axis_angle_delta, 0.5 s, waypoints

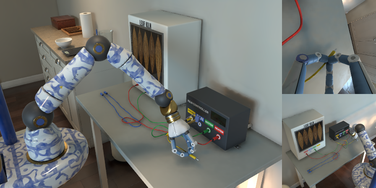R 555 -294 43, 11 -58 -80, -76 -57 31, 1, tips 0 -10 133, 5 3 130, -8 6 133. Base. Camera -9 -946 758, 42 78 -46, 87 -50 -5

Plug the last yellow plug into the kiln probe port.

position: 0.0 0.2 0.3; rotation: 0.10 0.79 -0.60 0.1; gripper: 0.0; thumb: 0.0 0.9 -0.7; index: -0.8 -0.4 -0.6; middle: 1.1 -0.8 -1.0
base: 0.0 0.0 0.0
